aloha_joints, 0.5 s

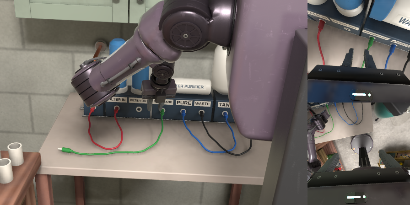R joints 163 -3 -116 82 -80 76 163, 373 43 588, 0 0 -100, 0 -100 0, 110. L joints 22 45 -27 90 -59 -53 106, 554 334 90, 40 15 -90, 34 -94 0, 28. Torso joints 846. Base. Camera -613 203 686, 89 10 -44, 14 -99 4
[0.383, 0.793, -0.473, 1.574, -1.038, -0.927, 1.844, 0.26, 2.840, -0.053, -2.027, 1.431, -1.401, 1.319, 2.846, 1.00, 0.846, 0.000, 0.000, 0.000]

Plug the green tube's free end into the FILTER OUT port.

[0.114, 0.951, -0.246, 1.702, -1.136, -0.949, 2.234, 0.26, 2.840, -0.052, -2.029, 1.430, -1.400, 1.319, 2.844, 1.00, 0.846, 0.000, 0.000, 0.000]
